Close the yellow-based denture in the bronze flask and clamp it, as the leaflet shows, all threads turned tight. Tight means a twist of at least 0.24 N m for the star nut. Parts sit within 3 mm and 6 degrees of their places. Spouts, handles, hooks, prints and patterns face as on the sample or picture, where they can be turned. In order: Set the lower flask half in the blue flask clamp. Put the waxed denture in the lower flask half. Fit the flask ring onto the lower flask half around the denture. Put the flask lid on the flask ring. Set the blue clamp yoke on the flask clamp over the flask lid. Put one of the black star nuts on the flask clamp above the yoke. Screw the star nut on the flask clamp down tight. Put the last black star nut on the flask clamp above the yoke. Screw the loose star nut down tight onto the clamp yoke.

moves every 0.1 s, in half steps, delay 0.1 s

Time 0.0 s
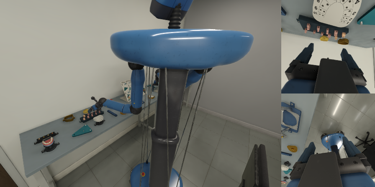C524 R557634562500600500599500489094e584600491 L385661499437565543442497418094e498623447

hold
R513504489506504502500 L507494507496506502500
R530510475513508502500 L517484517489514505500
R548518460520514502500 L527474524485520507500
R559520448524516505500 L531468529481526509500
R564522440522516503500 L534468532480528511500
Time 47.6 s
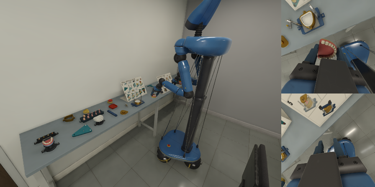C524 R625653655469590530594523527035e699615582 L549653575469591528593524526062e626615506

B499559528
B499559528
B499559528
B498558528
B498557528
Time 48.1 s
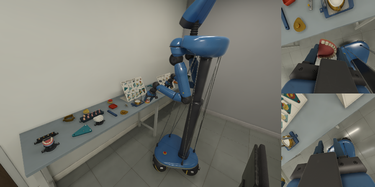C524 R590653624466590526590523538035e675615562 L524653534466591524590524537062e610615479

B499557527
B499556526
B499555526
B499553526
B499552526
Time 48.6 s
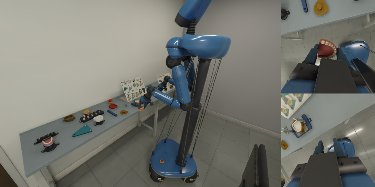C524 R564653593464590522585522548035e654615541 L507653498463591520585524546062e598615451

B499551525
B499550524
B499549523
B499547522
B499545521
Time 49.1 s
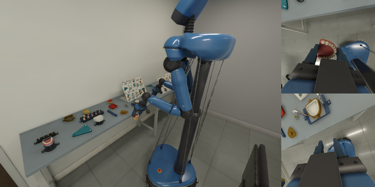C524 R544653567462590519581523555035e637615520 L496653467462591517581524553062e590615425

B499543521
B499542520
B500540519
B500538518
B499536517
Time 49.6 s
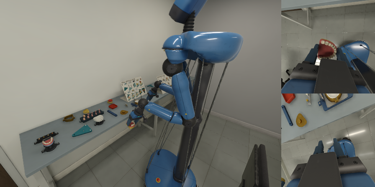C524 R527653538460590516576523561035e624615501 L487653434460591514576524560062e585615403

B499534516
B500531515
B500529514
B500527513
B500525512
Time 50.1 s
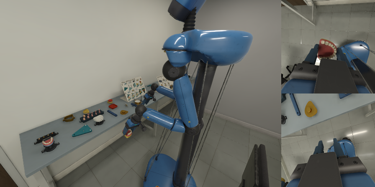C524 R516653518459590514572522566035e615615486 L483653411460591512573524564062e582615385

B500522511
B499520510
B500517508
B500515507
B500512506
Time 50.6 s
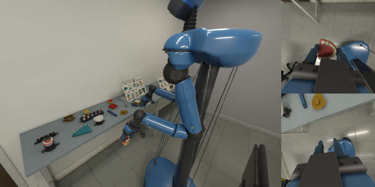C524 R510653504459590512570522568035e610615476 L481653397459591510570524567062e581615374

B500510505
B500507503
B500505502
hold
B501501501
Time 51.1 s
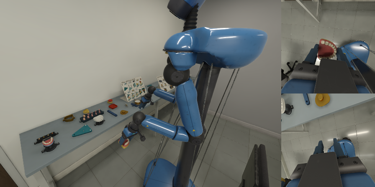C524 R508653499459590511569522569035e608615471 L480653391459591509569524568062e581615369

B504502500
B509504500
B513506500
B516509500
B520511500
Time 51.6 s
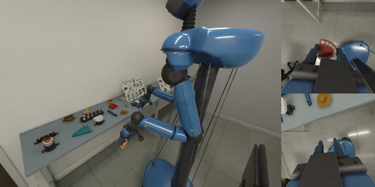C524 R504653499459590511568523569035e604615471 L476653391459591509569524568062e577615368

B523512500
B526513500
B529515500
B532516500
B534517499
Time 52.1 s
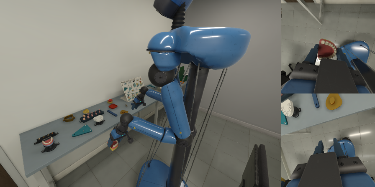C524 R488653495459590511568523569035e590615467 L461653387459591509569524568062e563615365

B537519499
B539521500
B541521500
B543522500
B544522500
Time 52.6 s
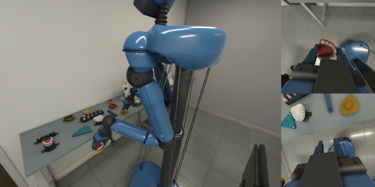C524 R465653489459590511569523569035e567615462 L437653381459591509569524568062e540615360

B544523500
B545523500
B546524500
B546523500
B545523500
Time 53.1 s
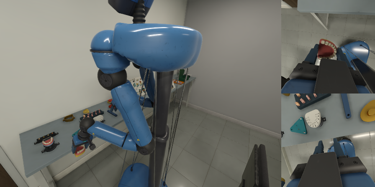C524 R437653483459590511569523569035e540615455 L409653375459591509569524568062e513615353

B545523500
B544523499
B543522499
B541521500
B539520500
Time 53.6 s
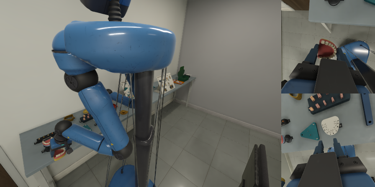C524 R411653477459590511569523569035e513615449 L382653369459591509569524568062e486615347

B537519500
B535518500
L503498500 B532517500
B529515500
B526513500
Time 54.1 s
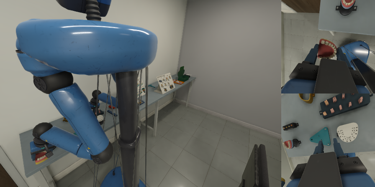C524 R389653472459590511569522569035e491615444 L361654364459591509569524568062e464615342

B524512500
B520511500
B516508500
B513506500
B509505500
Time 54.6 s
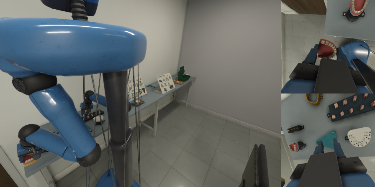C524 R377653469459590511569522569035e478615441 L349654361459591509569524568062e450615339

B505503500
hold
hold
R475510513502504499540
R446524528505508496540
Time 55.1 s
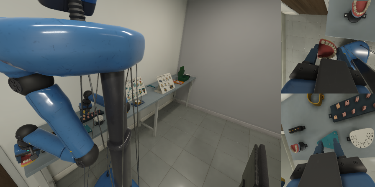C524 R374654469459590512569522569035e475615440 L347653361459591509569524568062e447615338

R425532536508510494540
R414536538507512492540
R412536540507514492535
R416534542508514494500
R416534542508512494500
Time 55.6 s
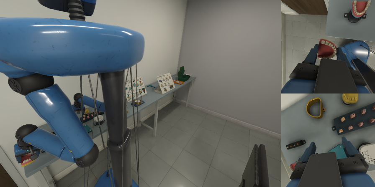C524 R352663479466592522577514562094e452622448 L346653361459591509569524568062e447615338

R416534542508512494500
R415534540509512496500
R415536540508512494500
R418534538508512494500
R426530535506512495500
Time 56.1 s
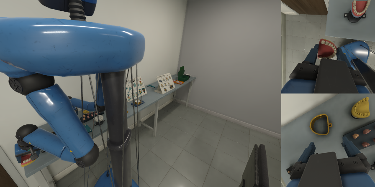C524 R329673491475591532585504553094e425621454 L347653361459591509569524568062e447615338

R445522526505508496500
R464514519503504498500
R482508509503502500500
R495502504501502502500
R500500500
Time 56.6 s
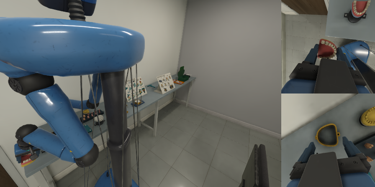C524 R318678496480591537588500548094e408617458 L347653361459591509569524568062e447615338

hold
hold
hold
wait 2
R501500502
hold
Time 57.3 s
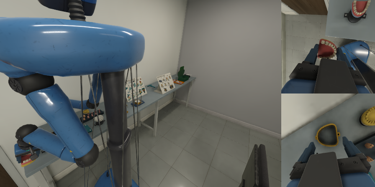C524 R317678496480591537588500548094e407617458 L347653361459591509569524568062e447615338

hold
hold
R487510517
R477522532502502499500
R479528528
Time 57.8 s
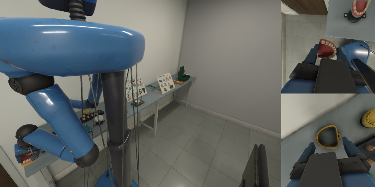C524 R316680499480591537588500547094e406616458 L347653361459591509569524568062e447615338

R487530517500502500500
R495530506
R500526500
R502514499
hold
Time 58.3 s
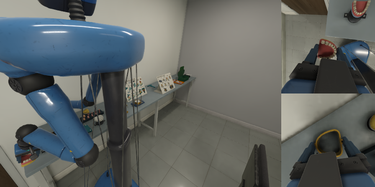C524 R313688502481591538589500546094e400613461 L347653361459591509569524568062e447615338

R500500500
R500500500500500500482
hold
hold
hold
hold
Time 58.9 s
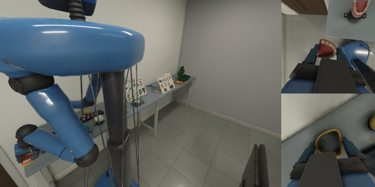C524 R313688502481590538589500546094e399613461 L347653361459591509569524568062e447615338

hold
R500496500
R500476500
R500454500
R500440500
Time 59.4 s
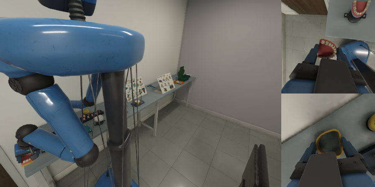C524 R313684502480591538589500546086e400613461 L347653361459591509569524568062e447615338

R502438499
R502448499
R500464500
R500480500
hold
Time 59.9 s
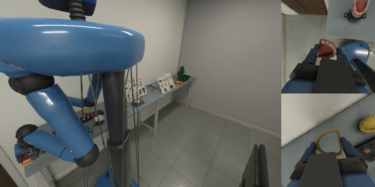C524 R313672502480591538589500546086e402614460 L347653361459591509569524568062e447615338

R500498500
hold
R505496496
R528490484497496502500
R557482470494494505500
R579476459494492505500
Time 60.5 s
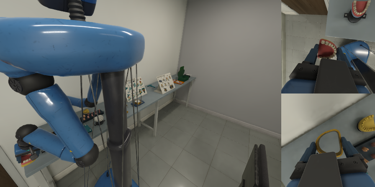C524 R315671500479591537588501547086e405616459 L347653361459591509569524568062e447615338

R589472452492490506500
R592472450492488506500
R593474451492488506500
R590474451492488506500
R590474451490490507500
